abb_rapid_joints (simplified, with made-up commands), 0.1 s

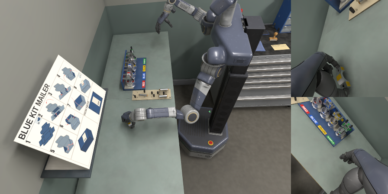R joints 74 81 -56 97 86 -103 -6, 421 -366 243, -23 -11 -97, 87 41 -26, 96, tips 15 -12 123, 21 106 124, 4 106 125, -13 107 122, -28 104 102. L joints 57 45 -39 67 55 -74 -71, 562 433 16, 18 19 -96, -73 69 0, 35, tips 15 -13 124, 15 -80 126, 7 -45 63, -10 -42 56, -22 -41 51. Torso joints 590. Base. Camera 233 1035 1074, 19 -61 -77, -98 -19 -9
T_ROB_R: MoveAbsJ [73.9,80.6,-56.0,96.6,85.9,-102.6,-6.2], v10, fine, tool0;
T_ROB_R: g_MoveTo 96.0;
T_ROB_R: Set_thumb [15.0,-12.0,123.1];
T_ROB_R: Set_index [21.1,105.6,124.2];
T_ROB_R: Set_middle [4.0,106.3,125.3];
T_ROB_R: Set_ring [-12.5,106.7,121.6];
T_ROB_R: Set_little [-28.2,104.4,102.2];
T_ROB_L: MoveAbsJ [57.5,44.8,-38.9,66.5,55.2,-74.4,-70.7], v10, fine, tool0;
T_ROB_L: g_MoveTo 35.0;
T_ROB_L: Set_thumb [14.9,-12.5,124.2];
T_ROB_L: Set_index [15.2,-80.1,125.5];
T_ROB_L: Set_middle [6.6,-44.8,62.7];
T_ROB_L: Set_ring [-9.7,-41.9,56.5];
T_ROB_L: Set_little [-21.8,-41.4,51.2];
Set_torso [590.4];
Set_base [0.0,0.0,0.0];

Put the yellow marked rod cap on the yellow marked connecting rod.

T_ROB_R: MoveAbsJ [73.9,80.6,-56.1,96.7,85.9,-102.5,-6.2], v10, fine, tool0;
T_ROB_L: MoveAbsJ [57.9,47.2,-40.2,68.6,56.3,-76.2,-67.3], v150, fine, tool0;
T_ROB_L: g_MoveTo 19.4;
T_ROB_L: Set_thumb [15.8,-27.7,122.3];
T_ROB_L: Set_index [16.6,-64.1,123.4];
T_ROB_L: Set_middle [6.6,-44.9,62.5];
T_ROB_L: Set_ring [-10.7,-42.8,55.5];
T_ROB_L: Set_little [-21.1,-40.6,51.9];
Set_base [0.0,0.1,0.0];
